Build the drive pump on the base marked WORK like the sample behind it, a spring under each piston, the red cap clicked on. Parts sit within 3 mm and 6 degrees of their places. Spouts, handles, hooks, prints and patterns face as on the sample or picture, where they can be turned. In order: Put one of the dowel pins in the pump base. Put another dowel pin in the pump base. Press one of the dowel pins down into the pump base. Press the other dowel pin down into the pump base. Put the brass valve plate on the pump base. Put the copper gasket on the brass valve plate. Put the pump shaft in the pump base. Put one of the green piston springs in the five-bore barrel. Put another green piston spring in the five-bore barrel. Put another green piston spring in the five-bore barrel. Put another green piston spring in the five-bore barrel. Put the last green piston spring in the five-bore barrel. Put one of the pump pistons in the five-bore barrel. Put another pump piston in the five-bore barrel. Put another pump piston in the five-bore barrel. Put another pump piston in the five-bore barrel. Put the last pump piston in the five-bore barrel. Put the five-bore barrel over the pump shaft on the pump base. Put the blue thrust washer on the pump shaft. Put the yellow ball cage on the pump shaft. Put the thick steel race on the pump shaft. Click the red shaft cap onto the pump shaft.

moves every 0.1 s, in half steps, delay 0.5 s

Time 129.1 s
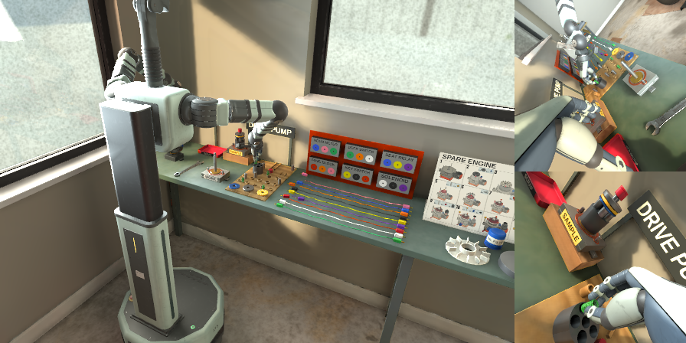C527 R497691666501600509514491599007t513530604i520549606m505550606r492534553e516602586 L407654702500600500408500539081t513510603i518411604m503411605r489410602e343566671

hold
hold
hold
Rt500502499m500499499
Rt499500500i500499500m500499500
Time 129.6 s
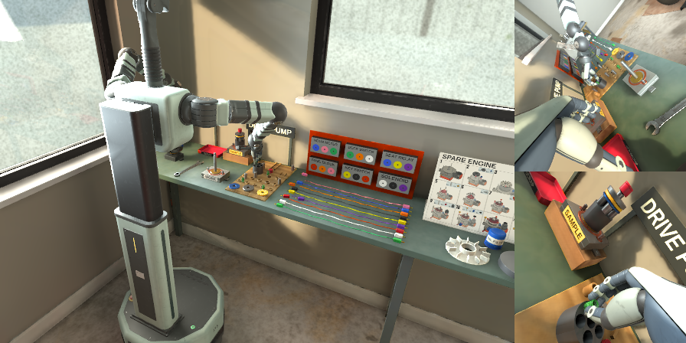C527 R497695666501600510514490598007t513530604i520549606m505550606r492534553e516604587 L407654702500600500408500539081t513510603i518411604m503411605r489410602e343566671

Rt500499500i500501500m500501500
hold
Rt500499500i500502500m500502500
Rt500499500i500502500m500502500
Rt500495500i500506500m500505500
Rt500495500i500506500r500500501
Rr500500502
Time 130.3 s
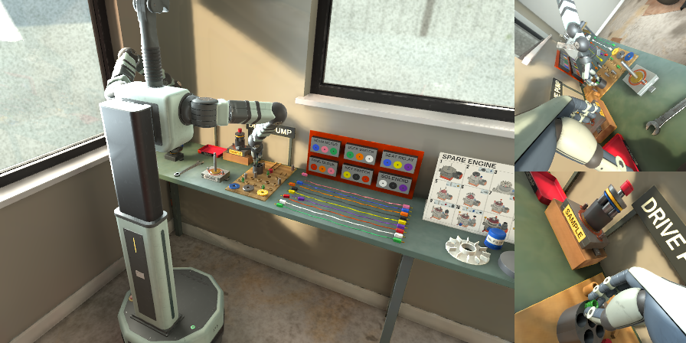C527 R497695666501600510514490599008t513529604i520549606m505550606r492534553e516604587 L407654702500600500408500539081t513510603i518411604m503411605r489410602e343566671

Rt500498500
Rr500500502
Rt500499500i500500499
R500488490
R505466475500502500500
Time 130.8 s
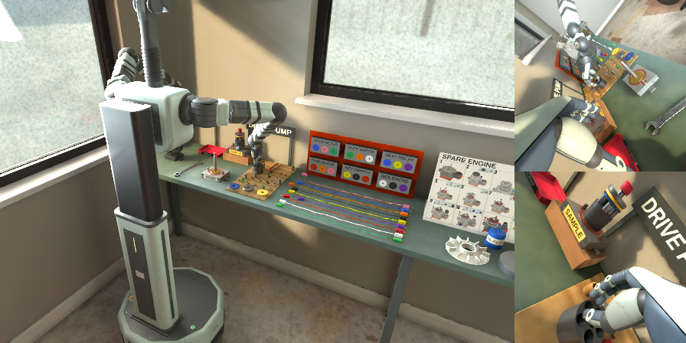C527 R497695666501600510514490599018t513525604i520555606m505555606r492534553e516604587 L407654702500600500408500539081t513510603i518411604m503411605r489410602e343566671

R512456450498506501500
R516468421496508501500e529480429
R520486399494510502500
R523498392494512502500
R521504393494512502500
R520510394494512502500
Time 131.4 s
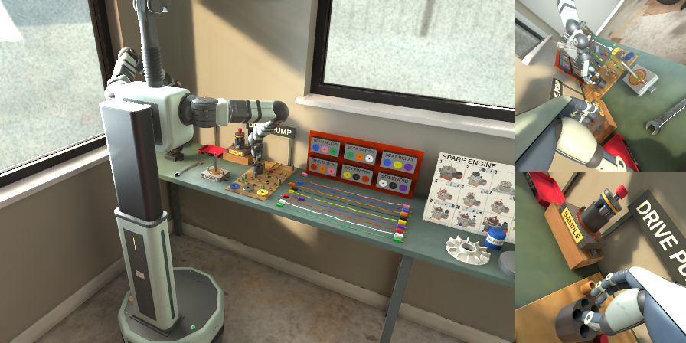C527 R498691663501600510515490598021t512523604i520557605m505556606r492534555e517602584 L407654702500600500408500539081t513510603i518411604m503411605r489410602e343566671

R519514400496510501500
R517518408496510501500
R514524422496508501500
R510532447
R506528469498502501500
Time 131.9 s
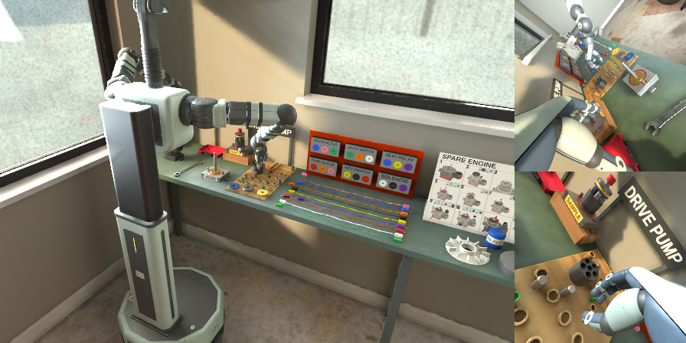C527 R503689637500600504525496597021t512523604i520557605m505556606r492534555e523599563 L407654702500600500408500539081t513510603i518411604m503411605r489410602e343566671

R503516486
hold
hold
hold
R497510499
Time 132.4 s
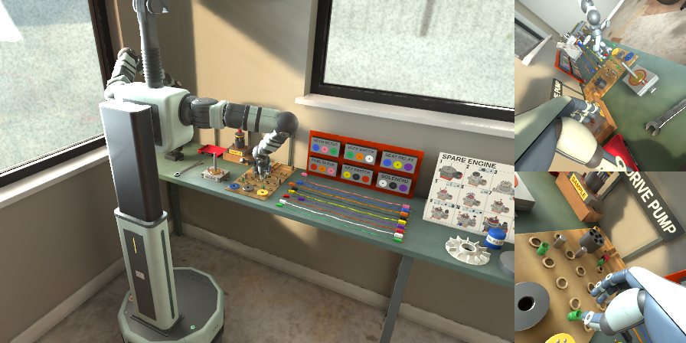C527 R507695618500600501531499595021t512523604i520557605m505556606r492534555e522600545 L407654702500600500408500539081t513510603i518411604m503411605r489410602e343566671

R497520499
R498524497
R499522498
R499518498
R497514499
hold
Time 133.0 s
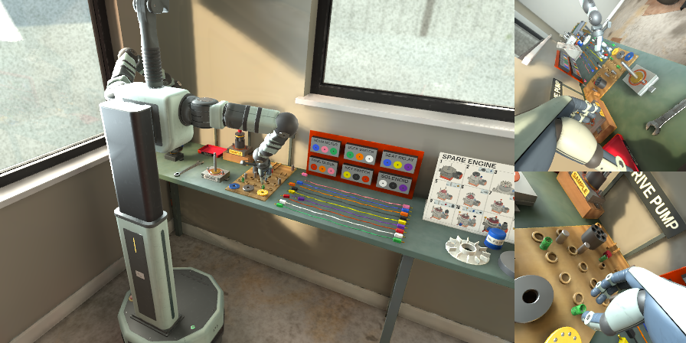C527 R507697617500600501532499595021t512523604i520557605m505556606r492534555e522601545 L407654702500600500408500539081t513510603i518411604m503411605r489410602e343566671

hold
R499498498
hold
Rt500502500m500497499
Rt500505500i500496500m500494499
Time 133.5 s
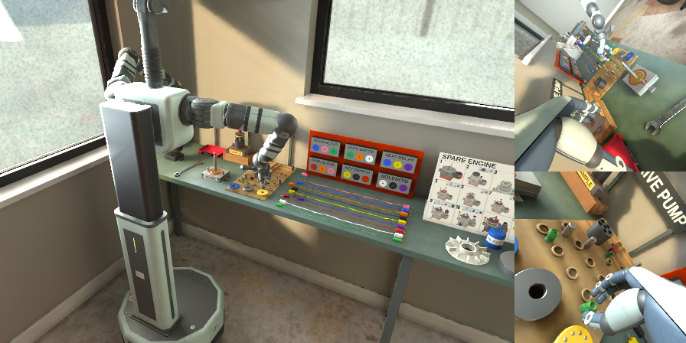C527 R507703617500600501532499595021t512523604i520557605m505556606r492534555e523603549 L407654702500600500408500539081t513510603i518411604m503411605r489410602e343566671

hold
Rt500504500m500496500
Rt500504500i500496500m500496500
Rt500504500m500496500
Rt500499500i500496500m500499500
Rt500499500i500496500m500501500
Ri500496501
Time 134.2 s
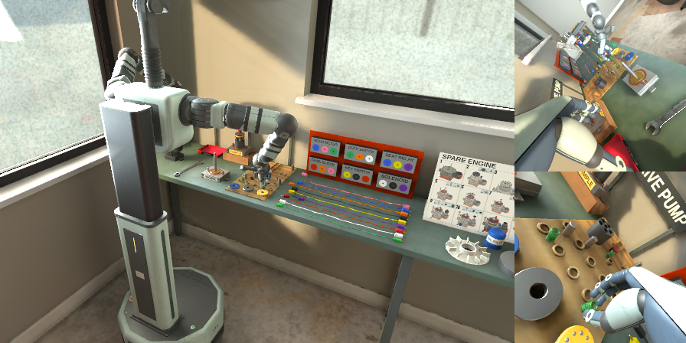C527 R507703617500600501532499595014t512526604i520554605m505551605r492534555e523604549 L407654702500600500408500539081t513510603i518411604m503411605r489410602e343566671

Ri500496500
Rt500502500i500498500m500499500
Rt500506499i499499499m500498499r500500499
R497496499r500500498
R497474507i499498499m500497499e499496488
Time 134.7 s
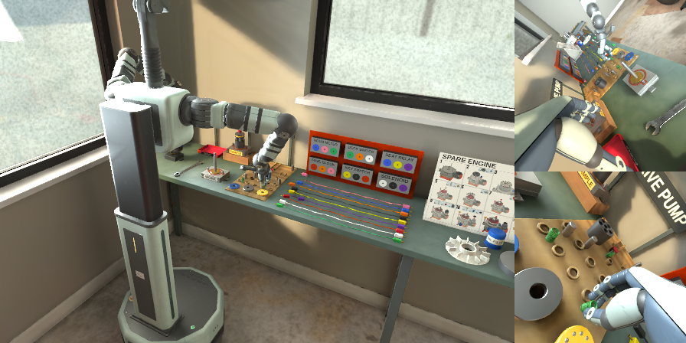C527 R507703617500600501532499595009t513527605i520549605m505549605r492534555e523604549 L407654702500600500408500539081t513510603i518411604m503411605r489410602e343566671

R494452519i500497499r500500498e500486490
R487442548t501504499r500500498
R480446577
R475456597
R474466603
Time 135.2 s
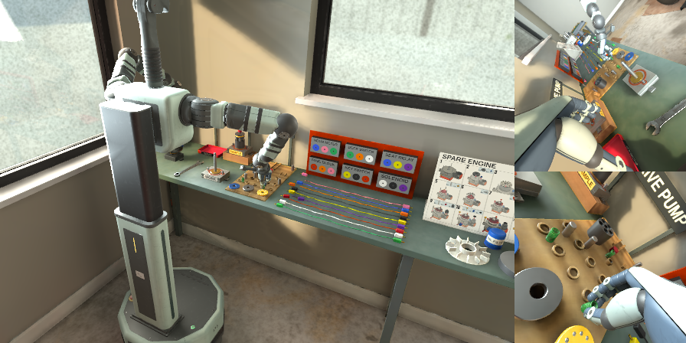C527 R507703617500600501532499595007t512529605i520548606m505549605r492534554e523603549 L407654702500600500408500539081t513510603i518411604m503411605r489410602e343566671

R474474603
R473480599e478494602
R474486593e474502593
R477496579
R484512555
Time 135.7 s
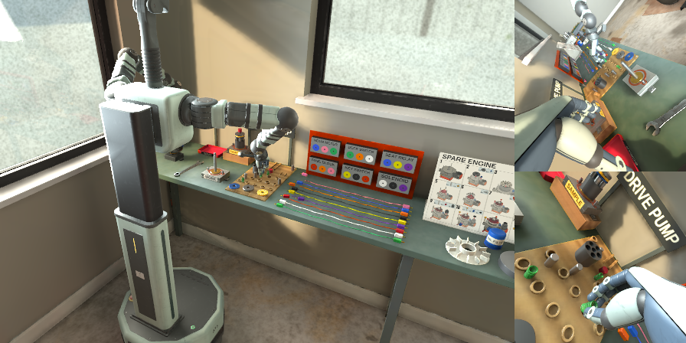C527 R503691632499600501532499595007t513529605i520547605m505549605r492534552e523599558 L407654702500600500408500539081t513510603i518411604m503411605r489410602e343567671

R491524533
R496520512
hold
hold
hold
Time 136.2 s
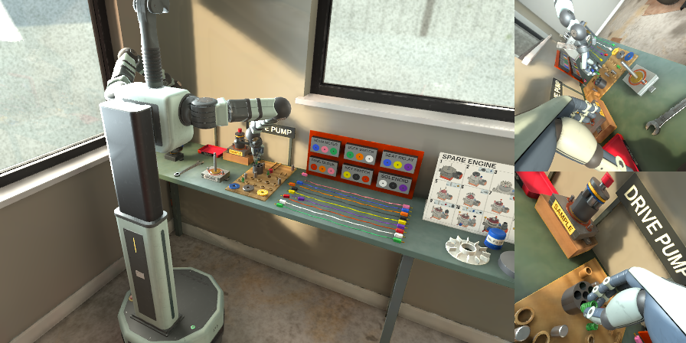C527 R497687657499600501532499595007t513529605i521547605m505549605r492534552e518597583 L407654702500600500408500539081t513510603i518411604m503411605r489410602e343566671

hold
hold
hold
R502498499
hold
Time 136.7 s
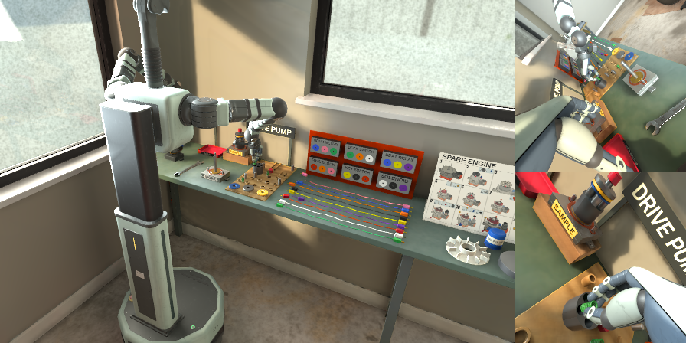C527 R496690662499600501532499595007t513529605i521547605m505549605r492534552e516600588 L407654702500600500408500539081t513510603i518411604m503411605r489410602e343566671

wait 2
R498502497499500498500
R498504497498500494500
R498506497
R499506498
R499506498
R499508498
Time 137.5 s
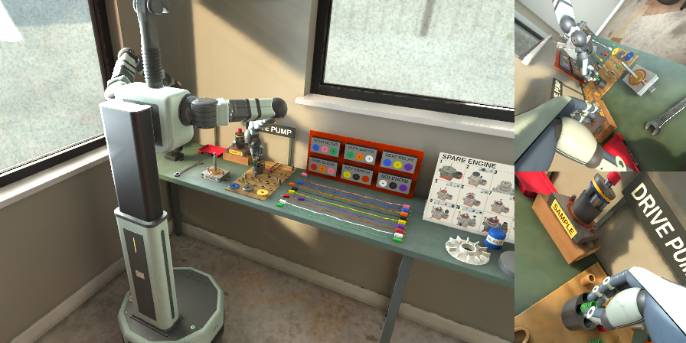C527 R496690662499600501532499595007t513529605i521547605m505549605r492534552e516599588 L407654702500600500408500539081t513510603i518411604m503411605r489410602e343566671

R499514496
R499518496
R499514498
hold
hold
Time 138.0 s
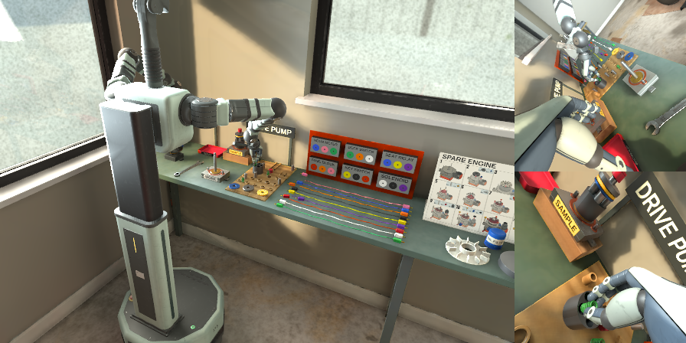C527 R496692662502600500532499595007t513529605i520547605m505549605r492534552e515600589 L407654702500600500408500539081t513510603i518411604m503411605r489410602e343566671

hold
Rt500503500i500499500m500499500
Rt500501500i500499500m500499500
R501498497t500499500i500501500m500501500
hold
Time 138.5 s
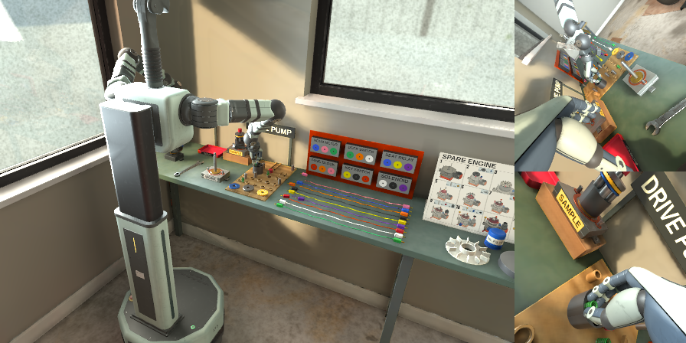C527 R496695662502600500532499595007t513529605i520547605m505549605r492534552e514602590 L407654702500600500408500539081t513510603i518411604m503411605r489410602e343566671

Rt500499500i500502500m500501500
Rt500499500i500502500m500502500
Rt500495500i500505500m500505500
Ri500507500m500506500r500500502
Rr500500503
Rt500498499i499504500
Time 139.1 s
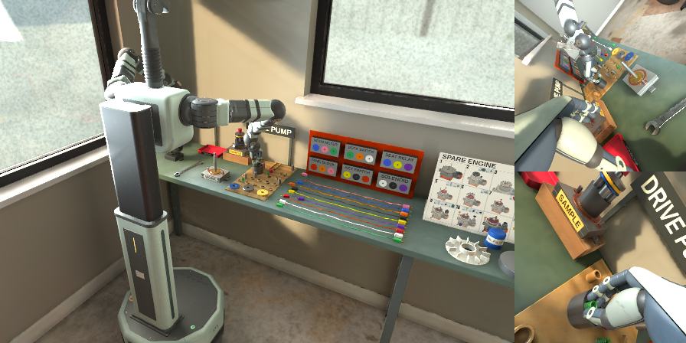C527 R496695662502600500532499595009t512527605i521548606m505550605r492534552e514602590 L407654702500600500408500539081t513510603i518411604m503411605r489410602e343566671

Ri499501500
Rr500500501
R508492494500502500500
R528478488500508500500
R554476480501514502500t500501500
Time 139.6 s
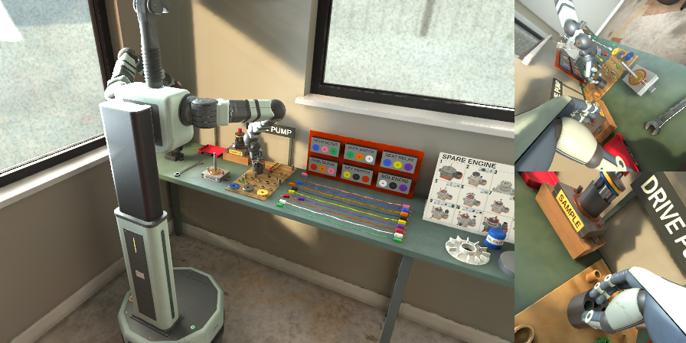C527 R496695662502600500532499595020t512523605i521555606m505556606r492534553e514602590 L407654702500600500408500539081t513510603i518411604m503411605r489410602e343566671

R573492472502522503500
R572512470502522503500e516512463
R556526476501516502500
R533524485501508502500
R514512493
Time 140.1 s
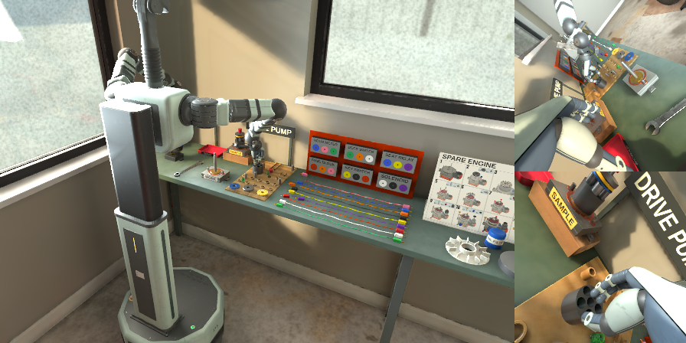C527 R500692660502600500535499594022t512522604i520556606m505557606r492534555e515601588 L407654702500600500408500539081t513510603i518411604m503411605r489410602e343566671

hold
hold
hold
hold
R499510498
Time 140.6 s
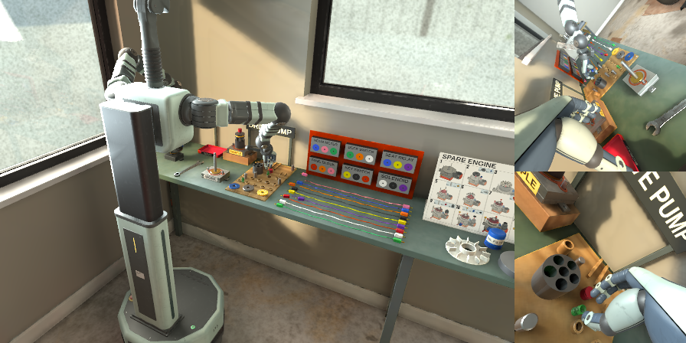C527 R514696655499600501547499588021t512523604i520556606m505557606r492534555e519602580 L407654702500600500408500539081t513510603i518411604m503411605r489410602e343566671

R497522499
R496526498
R499520498
R499516498
R499512498
R499506498
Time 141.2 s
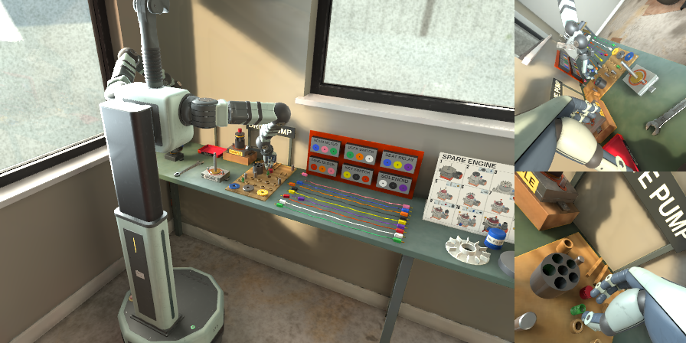C527 R514697655499600501547499588021t512523604i520556606m505557606r492534555e518603580 L407654702500600500408500539081t513510603i518411604m503411605r489410602e343566671

hold
hold
Rt500501500i500497500m500498500
Rt500504500i500494500m500494500
Rt500504500i500494500
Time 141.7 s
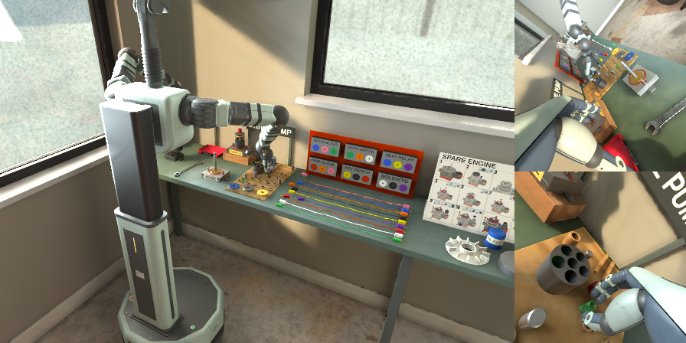C527 R514703655499600501547499588021t512523604i520556606m505557606r492534555e517606582 L407654702500600500408500539081t513510603i518411604m503411605r489410602e343566671

Rt500504500i500494499m500494499
Rt500504500i500494499m500494499
Rt500504500i500495500m500495500
Rt500499500i500501500m500495500
Rt501504499i499499499m500499499
R499496498r500500498
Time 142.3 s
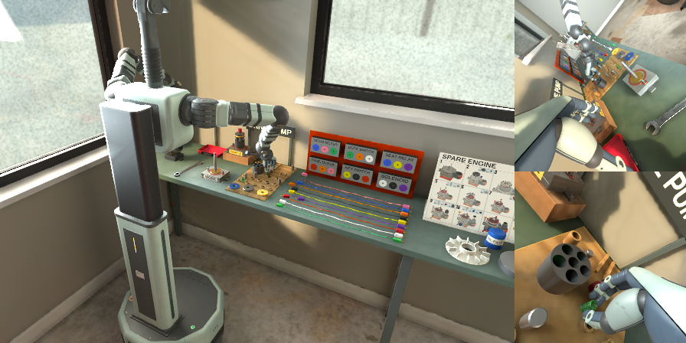C527 R514703655499600501547499588013t512526604i520551606m505552606r492534555e517606582 L407654702500600500408500539081t513510603i518411604m503411605r489410602e343566671

R499478498t500507498i500497499
R496456501t500505499i500497500m500498500r500500498
R483438504r500500498
R467432508
R452448511e496480515
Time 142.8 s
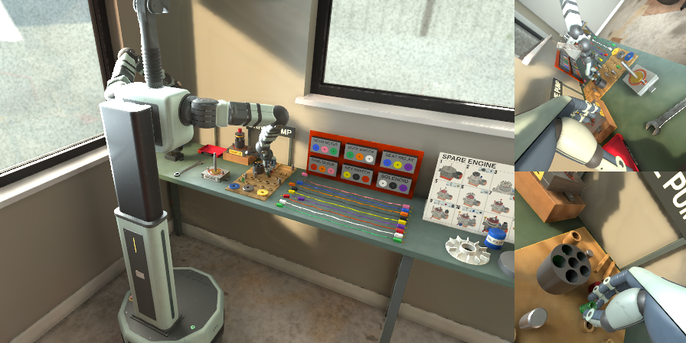C527 R514703655499600501547499588008t513526605i520548605m506547606r492534555e517606582 L407654702500600500408500539081t513510603i518411604m503411605r489410602e343566671

R445470516e491496526
R455498512
R470510509 L499498498
R484512501
hold
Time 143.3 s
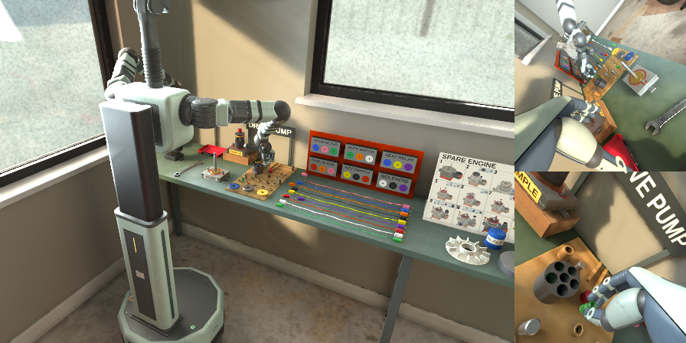C527 R511692656499600502547499588007t512528605i520547606m506548606r492534552e518600581 L407654702500600500408500539081t513510603i518411604m503411605r489410602e343566671

hold
hold
R499500498506500498500t501505499m499497498
R499502498511500498500
R499506496
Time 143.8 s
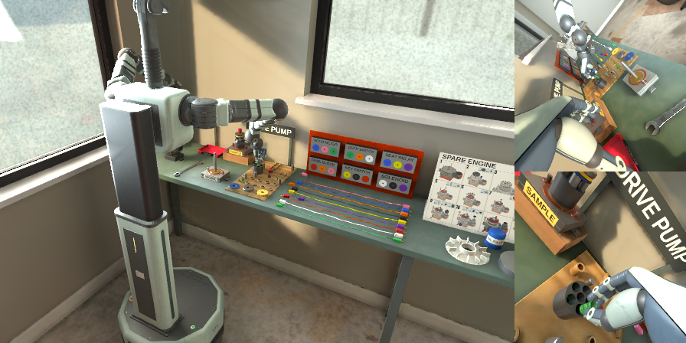C527 R501690659499600501547499588007t512528605i520547606m506548606r492534552e516600586 L407654702500600500408500539081t513510603i518411604m503411605r489410602e343567671

R501506497
R501506497502500499500
R499508498
R499514498
R499518498
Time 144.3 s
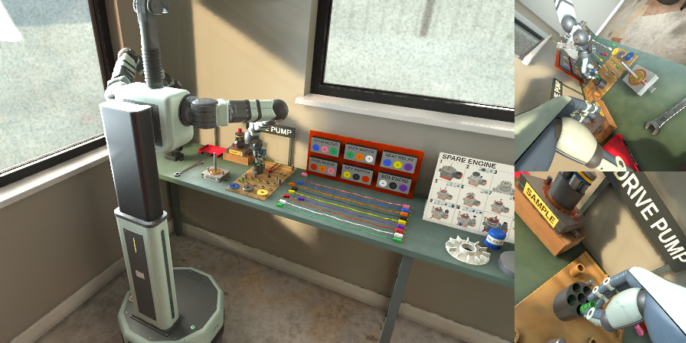C527 R501691659500600505547496588007t512528605i520547606m505547605r492534552e517601585 L407654702500600500408500539081t513510603i518411604m503411605r489410602e343567671

R499514498
hold
hold
hold
Rt500502500i500499500m500499500
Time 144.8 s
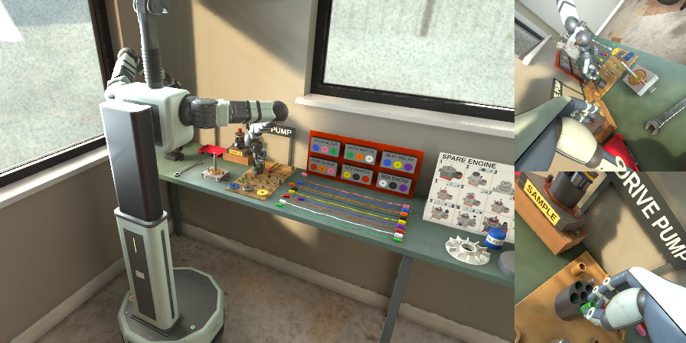C527 R501693659501600506547494588007t513528605i520547606m505547605r492534552e517602585 L407654702500600500408500539081t513510603i518411604m503411605r489410602e343567671

Rt500501500i500499500m500499500
Rt500499500i500501500m500501500
hold
Rt500499500i500502500m500502500
Rt500499500i500502500m500502500
Rt500495500i500505500m500505500
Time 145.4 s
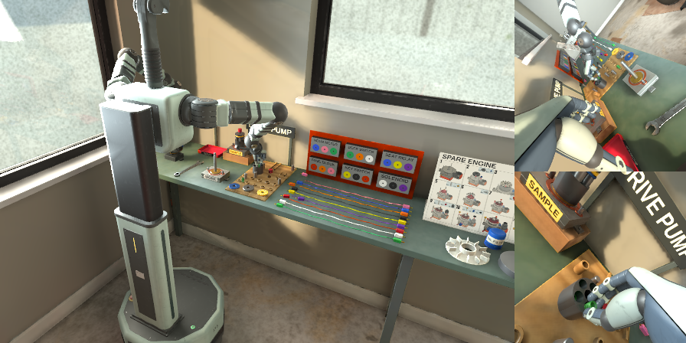C527 R501695659501600506547494588007t513527605i520547606m505547605r492534552e516603586 L407654702500600500408500539081t513510603i518411604m503411605r489410602e343567671

Ri500508500m500507500r500500502
Rt500497500r500500503
Ri500503500
hold
Rt500501500r500500501
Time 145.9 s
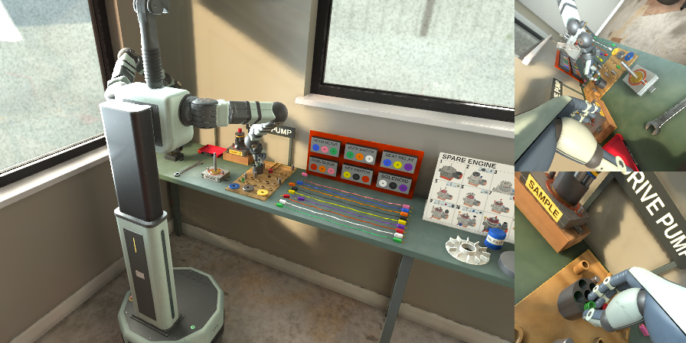C527 R501695659501600506547494588011t512526605i520549606m505549605r492534552e516603586 L407654702500600500408500539081t513510603i518411604m503411605r489410602e343567671

Rt500501499i500500499
hold
R494488492500504500500
R488472482498510501500
R478466471498520501500
R467476459497528499500
R461488454497534499500
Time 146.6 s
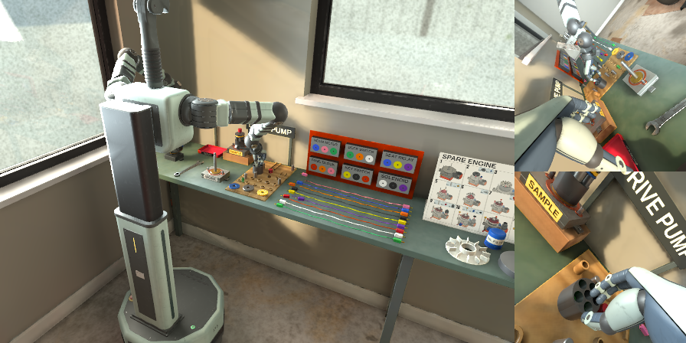C527 R501695659501600506547494588021t512522605i520556606m505556606r492534555e516603586 L407654702500600500408500539081t513510603i518411604m503411605r489410602e343567671

R461498454496534501500e477526537
R463504457497536502500e468528549
R465506456497536502500e459520560
R462508456498536501500e447506575
R460514452497536499500e430484592
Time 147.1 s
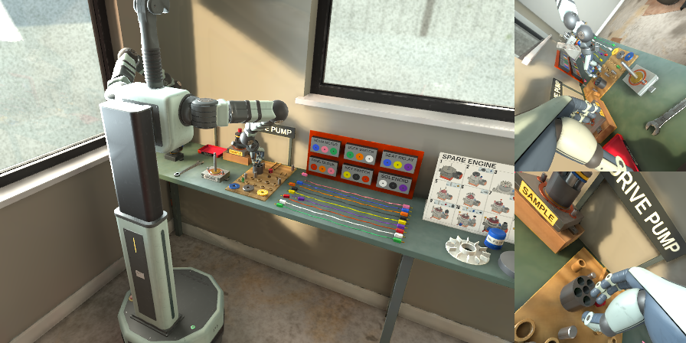C527 R497690654501600505558496581021t512523604i520556605m505556606r492534555e516602586 L407654702500600500408500539081t513510603i518411604m503411605r489410602e343567671

R465520456497532499500e427478584
R476526465497524499500e441486560
R486526476497514499500e461500534
hold
hold
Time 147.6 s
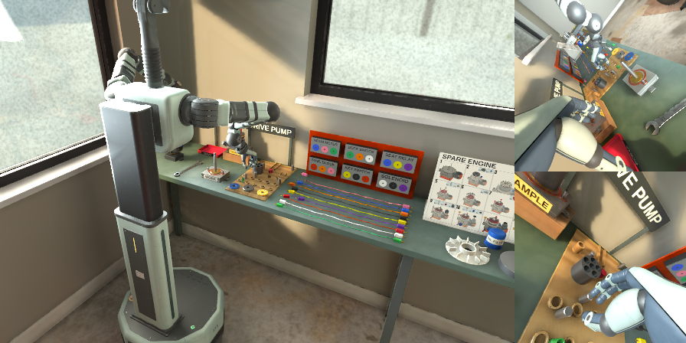C527 R487691642499600502580499559021t512523604i520556605m505556606r492534555e508606599 L407654702500600500408500539081t513510603i518411604m503411605r489410602e343566671

hold
hold
R499510496
R499522496e492506506
R499526496e490504510
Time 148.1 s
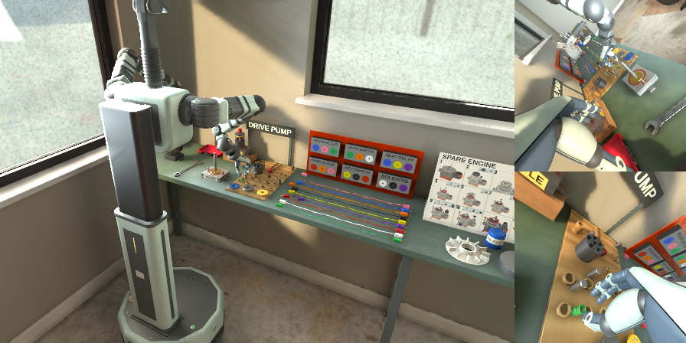C527 R481697635500600500590500544021t512523604i520556605m505556606r492534555e495604613 L407654702500600500408500539081t513510603i518411604m503411605r489410602e343566671

R500520500e487502509
R499516498e488502508
R499514498e493500507
Re495502503
hold
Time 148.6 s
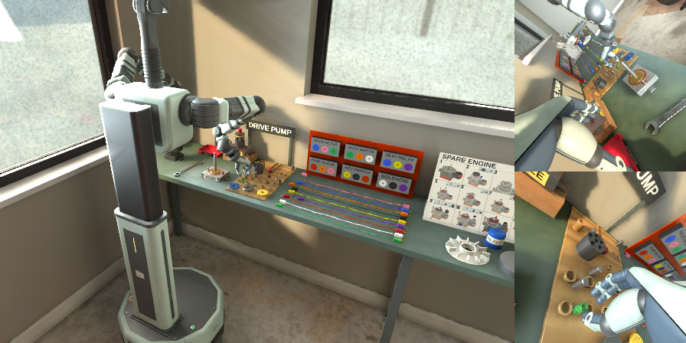C527 R481699635500600500590500544021t512523604i520556605m505556606r492534555e494605613 L407654702500600500408500539081t513510603i518411604m503411605r489410602e343566671

hold
Rt500501500i500499500m500498499
Rt500504500i500496500m500494499
Rm500495500
Rt500504500i500496500m500496500
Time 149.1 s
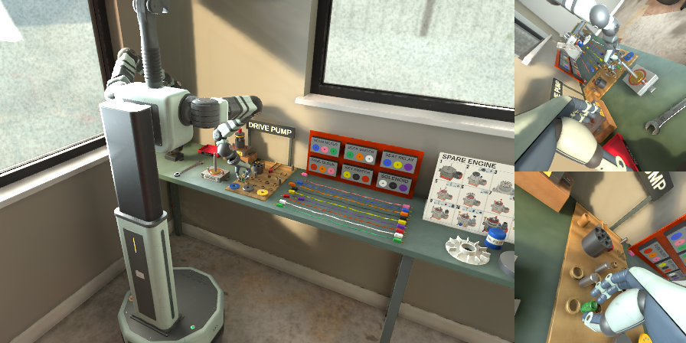C527 R481704635500600500590500544021t512523604i520556605m505556606r492534555e491605615 L407654702500600500408500539081t513510603i518411604m503411605r489410602e343566671

Rt500503500i500496500m500496500
Rt500503500i500496500m500495500
Rt500503500i500496500
Rt500499500i500496500m500501500
Ri500495500m500501500
Rt500503499i499499500m500498499
R501496497t501506499m500497499r500500498
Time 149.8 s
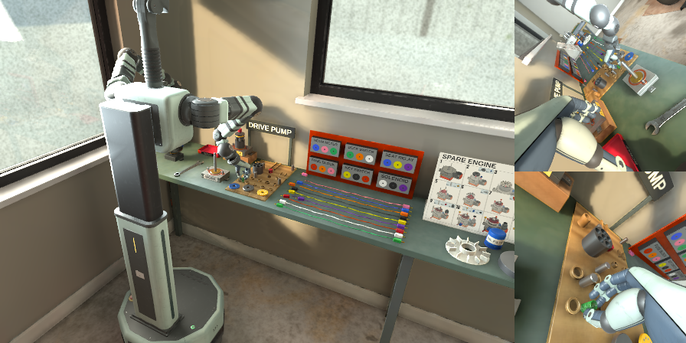C527 R481703635500600500590500544011t512527604i520551605m505550605r492534555e491605615 L407654702500600500408500539081t513510603i518411604m503411605r489410602e343566671

R503472501500496500500e497464507
R508446509500490500500r500500497e491424511
R524434525502478499500t500503499i500498499e508404497
R537440540500468500500e536412471
R550454551500462500500
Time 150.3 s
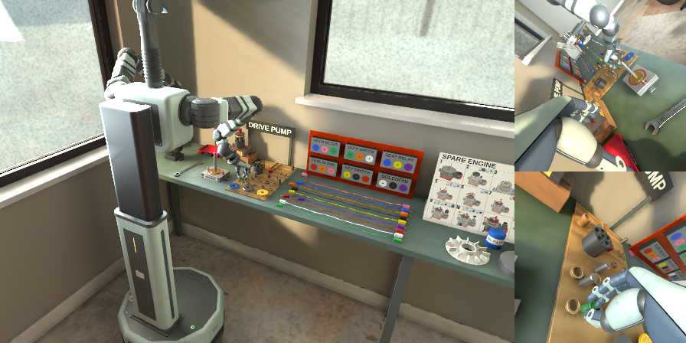C527 R481703635500600500590500544008t512526604i521547606m505548605r492534555e491605615 L407654702500600500408500539081t513510603i518411604m503411605r489410602e343566671

R552470554500460500500
R553480556500460500500
R552486559500460500500
R552492561500462500500
R550500558500466500500
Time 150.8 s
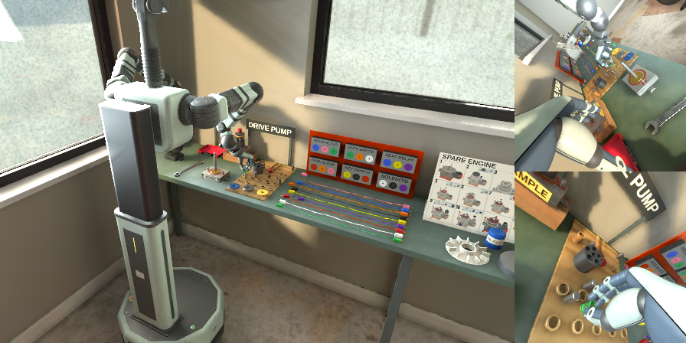C527 R485692640500600501582500557007t513528604i520548605m505548605r492534552e493588614 L406654702500600500408500539081t513510603i518411604m503411605r489410602e343566671

R538514544502476499500
R521526524502486499500
R508520509
R501506502501498502500
hold
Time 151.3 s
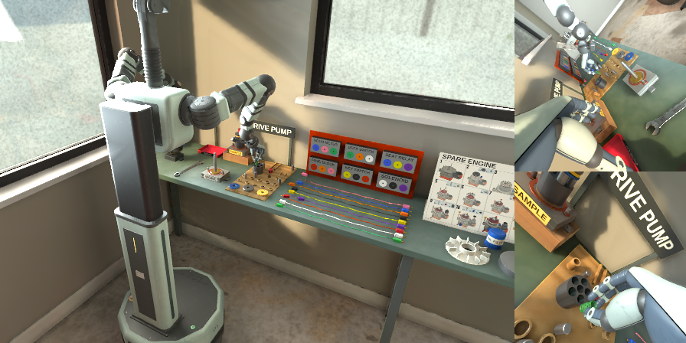C527 R499687656500600500558500581007t513528604i520548605m505548605r492534552e504580603 L407654702500600500408500539081t513510603i518411604m503411605r489410602e343566671

hold
hold
hold
R498502497502500499500
R496504498503500498500
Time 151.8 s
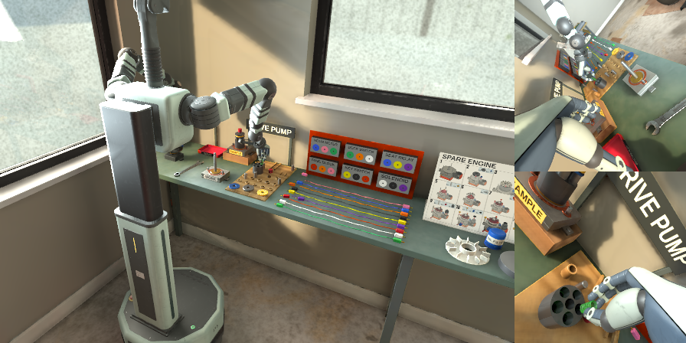C527 R505690663500600501547499588007t513528604i520548605m505548605r492534552e505583603 L407654702500600500408500539081t513510603i518411604m503411605r489410602e343566671

R496506498503500498500
R499506498
R501508497
R501508497
R501512497
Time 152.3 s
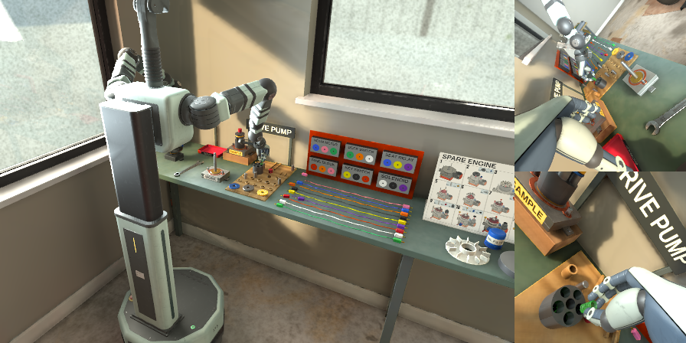C527 R505691663501600502548498588007t513528604i520548605m505548605r492534552e505584603 L407654702500600500408500539081t513510603i518411604m503411605r489410602e343566671

R501516497
R498514497
R499504498
hold
hold
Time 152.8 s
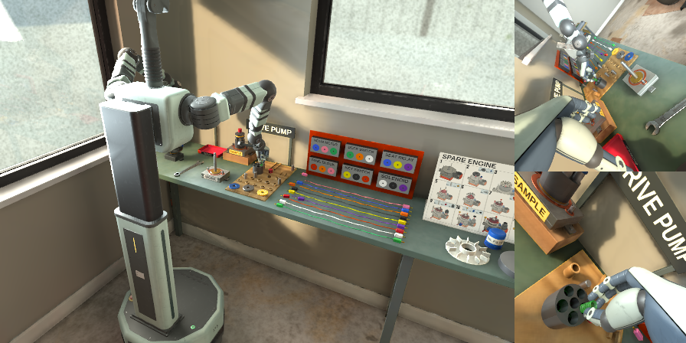C527 R504693663501600503548497588007t513528604i520548605m505548605r492534552e505586603 L407654702500600500408500539081t513510603i518411604m503411605r489410602e343566671

Ri500499500
Rt500501500m500499500
Rt500499500i500501500m500501500
hold
Rt500499500i500501500m500501500
Rt500499500i500502500m500502500
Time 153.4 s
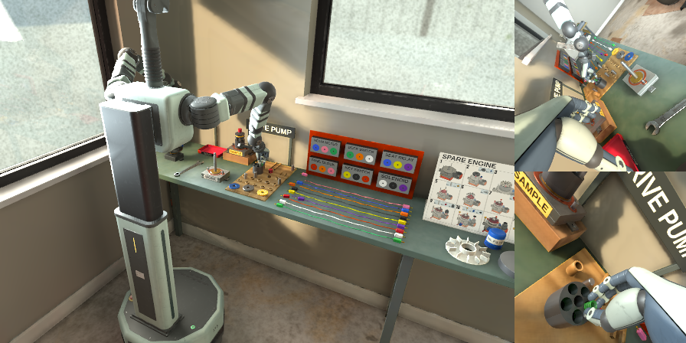C527 R504695663501600503548497588007t513528604i520548605m505548605r492534552e504588604 L407654702500600500408500539081t513510603i518411604m503411605r489410602e343566671

Rt500497500i500503500m500503500
Rt500494500i500508500m500508500r500500501
Rt500495500r500500502
Rt500498500r500500503
hold
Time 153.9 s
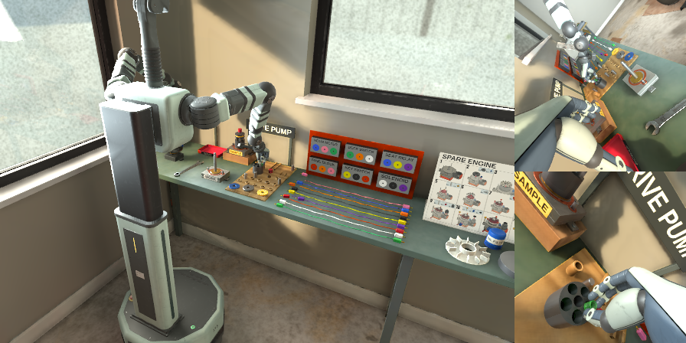C527 R505695663501600503548497588010t512527604i520549606m505549605r492534552e504588604 L407654702500600500408500539081t513510603i518411604m503411605r489410602e343566671

hold
R497496495
R488480486500494500500
R475462474500486500500e512470479
R455466456498476501500
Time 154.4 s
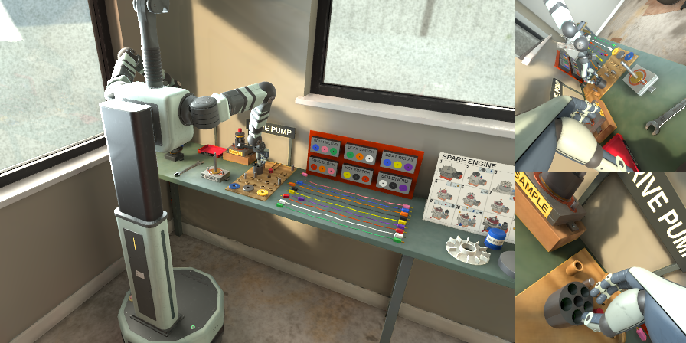C527 R505695663501600503548497588023t512522604i520557606m505557605r492534554e504587604 L407654702500600500408500539081t513510603i518411604m503411605r489410602e343566671

R439484440498468501500
R433500434498464501500
R438510441498466501500
R451522454497476502500
R467530467498486501500
